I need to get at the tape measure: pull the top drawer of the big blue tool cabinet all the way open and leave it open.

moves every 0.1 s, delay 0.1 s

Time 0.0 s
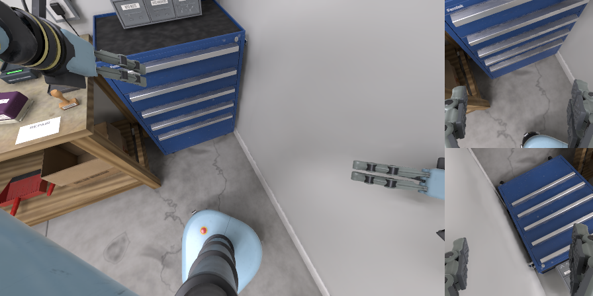C563 R588589276460575553409463484104e583540171 L436556323500575566600504495104e372523239

hold
R500503500 L500503500
R500510500e500509500 L500510500e501510499
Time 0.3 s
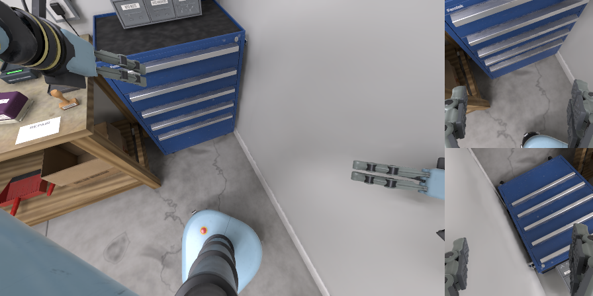C563 R588589276460575553409463484104e583540171 L436556323500575566600504495104e372523239

R500518500e500518500 L500518500e500518500
R500522500e501523499 L500523500e499523501
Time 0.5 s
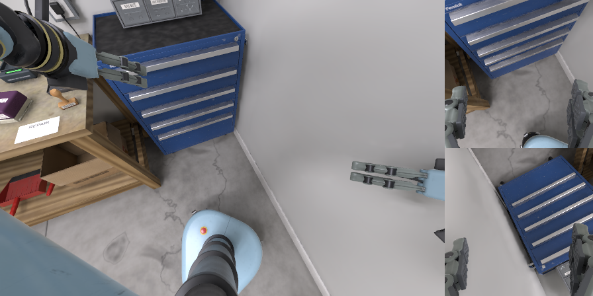C562 R588590276460575553409463484104e583539172 L436557323500575566600504495104e372522238

R500520500e501522499 L500521500e498521502
R500514500e501516499 L500515499e498515503
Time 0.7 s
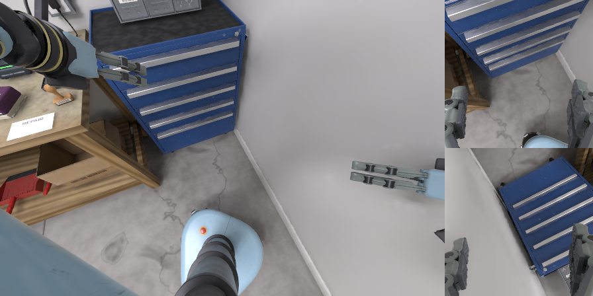C563 R588589276460575553409463484104e583539171 L436556323500575566600504495104e372522238

L500506499
L500500500
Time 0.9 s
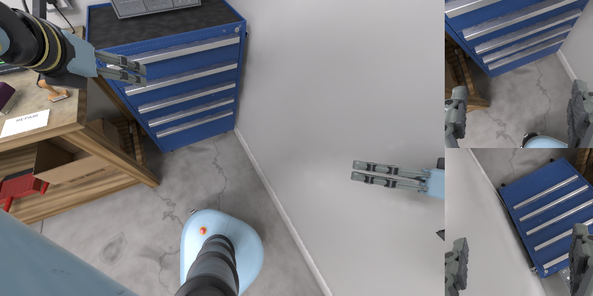C563 R588588276460575553409463484104e583540171 L436556323500575566600504495104e372522239

hold
hold
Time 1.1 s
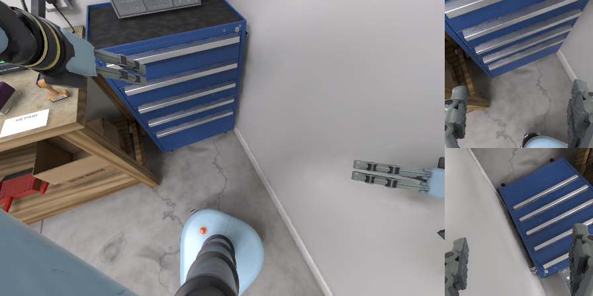C563 R588588276460575553409463484104e583540171 L436556323500575566600504495104e372523239

hold
L497503504501501504460
L493507510502503508460
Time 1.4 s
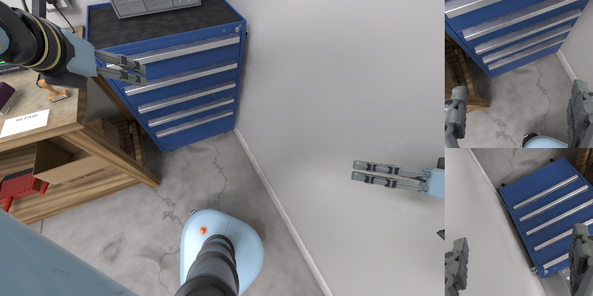C563 R588589276460575553409463484104e583540171 L436556323500575566600504495104e372523239

L488512518504505513460
L484516523505506517466
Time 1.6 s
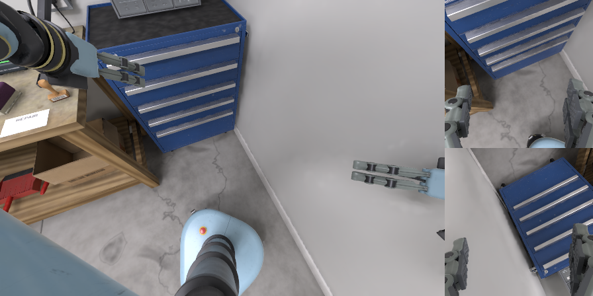C563 R588589276460575553409463484104e583540171 L435557325498574567599509494092e374525238

L482519525505507519500
L481519526505507519500
